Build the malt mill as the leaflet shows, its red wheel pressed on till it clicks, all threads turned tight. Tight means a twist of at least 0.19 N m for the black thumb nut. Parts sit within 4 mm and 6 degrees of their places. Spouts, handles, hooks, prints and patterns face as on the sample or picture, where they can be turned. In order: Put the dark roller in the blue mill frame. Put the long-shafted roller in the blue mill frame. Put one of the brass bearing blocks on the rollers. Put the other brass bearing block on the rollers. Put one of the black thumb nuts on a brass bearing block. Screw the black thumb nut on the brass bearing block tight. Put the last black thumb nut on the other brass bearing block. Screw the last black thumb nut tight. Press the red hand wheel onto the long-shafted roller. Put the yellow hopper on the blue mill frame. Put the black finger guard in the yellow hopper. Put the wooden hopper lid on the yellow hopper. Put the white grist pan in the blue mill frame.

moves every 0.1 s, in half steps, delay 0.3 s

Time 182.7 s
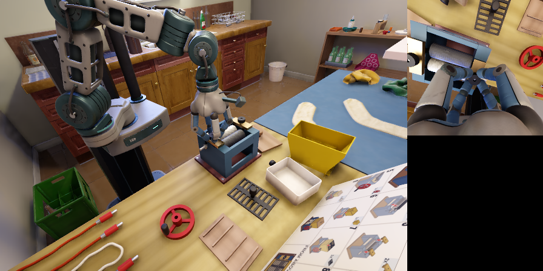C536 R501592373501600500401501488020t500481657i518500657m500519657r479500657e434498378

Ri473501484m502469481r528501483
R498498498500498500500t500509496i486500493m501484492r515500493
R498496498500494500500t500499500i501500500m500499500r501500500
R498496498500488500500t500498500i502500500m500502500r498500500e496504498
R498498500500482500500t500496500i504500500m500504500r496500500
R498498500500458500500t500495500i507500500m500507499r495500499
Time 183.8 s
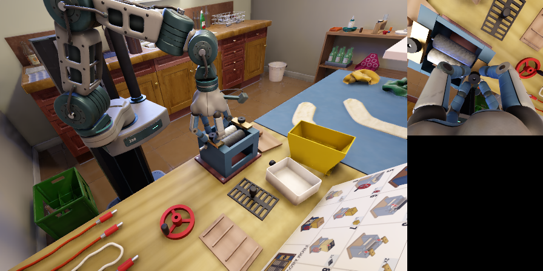C536 R501592373501600500426500432037t500472657i527500657m500528657r472500657e433498377

R500500500498386500500
R500500500500386502500e500504498
R500500500500386502500
R500500500498386500500
R500500502498384500500
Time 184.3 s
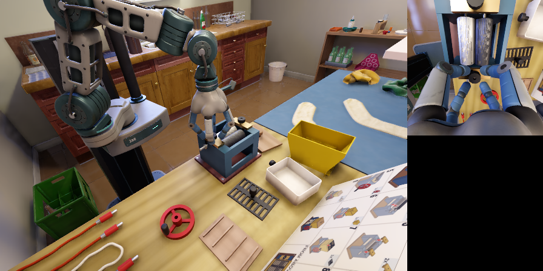C536 R501592373501600500521500402037t500473657i528500657m500528657r472500657e434499377

R500500502498384500500
R500500500500386500500
R500500498500386500500
R500500498498386502500
R500500500498386500500e498508498
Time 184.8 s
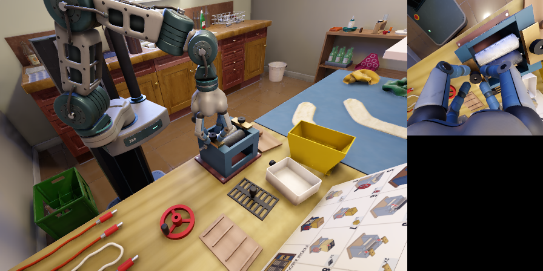C536 R501592374501600500592499460037t500473657i528500657m500528657r472500657e433499378

R500500500498386500500
R498498500498386500500
R502500502498386500500
R502500502498386500500
R498500500498386500500
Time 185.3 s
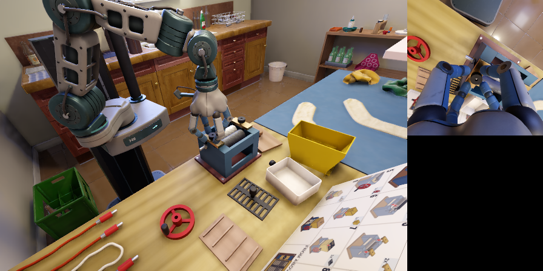C536 R500591373501600500581499559037t500473657i528500657m500528657r472500657e433499377

R498500498498386500500
R500500500498384500500
R500500500498384500500
R500500500498386500500
R500500500498386500500e500504500
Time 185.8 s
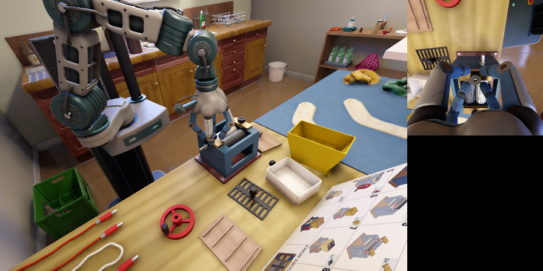C536 R501592373501600500490501600037t500473657i528500657m500528657r472500657e433499377

R500498500498386500500
R500498500498386500500
R500500500500410500500
R500500500500454500500
R500500500
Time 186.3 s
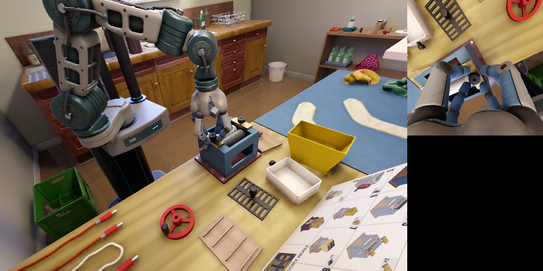C536 R501591373501600500409502542037t500473657i528500657m500528657r472500657e433499377

hold
hold
R500500500500504500500t500504500i496500500m500496500r504500500
R500500500500508500500
R500500500500514500500t500504500i496500500m500496500r504500500
R500500500500526500500t500504500i496500500m500496500r504500500
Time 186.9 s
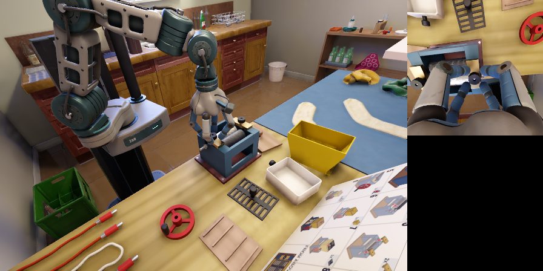C536 R501592373502600500403502523036t500473657i528500657m500528657r472500657e433499377

R500500500502558500500t500504500i496500500m500496500r504500500
R500500500502592500500t500504500i496500500m500496500r504500500
R500500498502610502500t500499500i496500500m500496500r499500500e500504498
R500500498502616502500i495500500m500501500
R498500498502616500500t500504498i495500497m500494497r507500497
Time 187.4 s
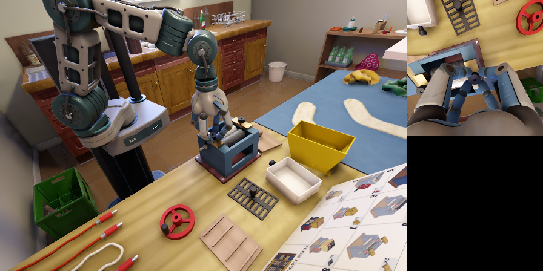C536 R501592374502600500415501553025t500478657i522500657m500522657r477500657e433499377

R500500500502614500500t500513494i484500491m500482491r519500491
R502500500502614500500t500519490i475500484m500472484r529500484
R502498500502614500500t500518490i473500483m500470482r530500482
R502498500502616500500r529500483
R502498498502616500500t500517491e496504498
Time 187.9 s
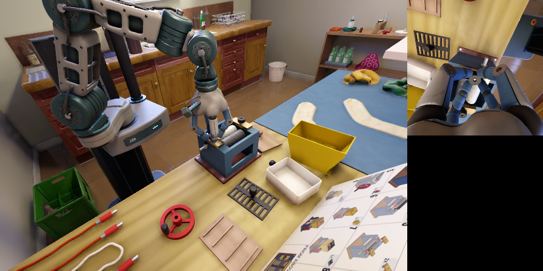C536 R500592373501600500513499599021t500481656i518500656m500521657r478500657e433499377

R502498498502614500500
R502496498502614500500
R502498496502616500500
R502498496502616500500
R502496496502616500500
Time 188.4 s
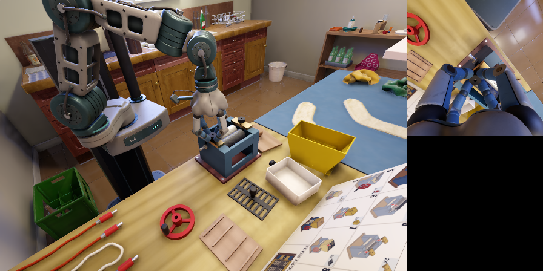C536 R500592374502600500587498549020t500482656i518500656m500521657r479500657e433499377

R501496494502616500500
R499498494502616500500
R499498494502616500500e498502498
R499496494502616500500
R497496494500616500500
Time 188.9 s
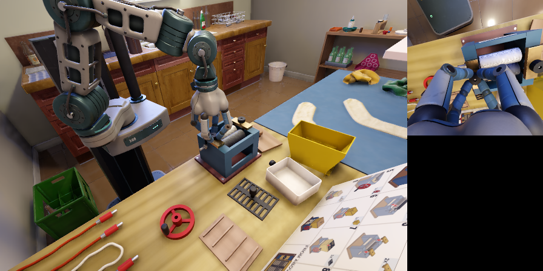C536 R501592374502600500586498449020t500482656i518500656m500521657r479500657e433498378

R497498494502616500500
R497496494502616500500
R495496495502614500500
R495496495502614500500e498502498
R496496496502616500500
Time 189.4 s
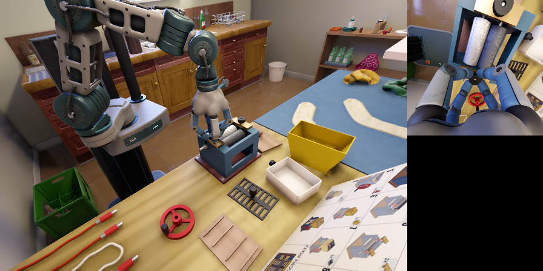C536 R501592374502600500499500400020t500481656i518500656m500520657r479500657e434498378

R496496496502616500500m501471482
R496496496500616500500m501471483
R496496498500608500500m502471483
R496496498500568500500m502471483
R496496498500526500500m502471482
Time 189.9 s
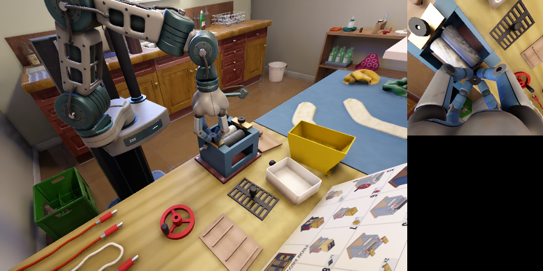C536 R501592374501600500413501451020t500481656i518500656m500520657r479500657e434498378

Rm502471482
Rm502471482
Ri474501484m502471483
R498500500500500500500i474501484m502471483
Rm502471482
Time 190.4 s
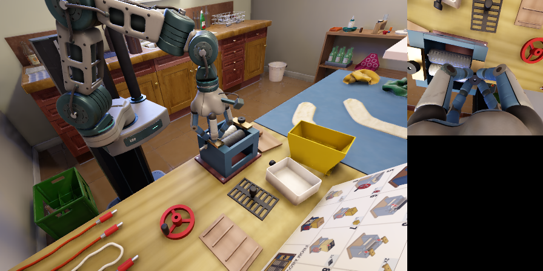C536 R501592373501600499401501490020t500481656i518500656m500520657r479500657e434498378

Rm502471482
Rm502471482
R498498500500498500500t500511495i483500491m501482491r518500491
R496496498500494500500t500502499i497500499m500497499r503500499
R496496498500490500500t500498500i502500500m500502500r498500500
R496498498500484500500t500496500i504500500m500504500r497500500
R496498500500468500500t500496499i504500499m500505499r496500499
R498498500498434500500m500504500
R500500500498406500500r498500500
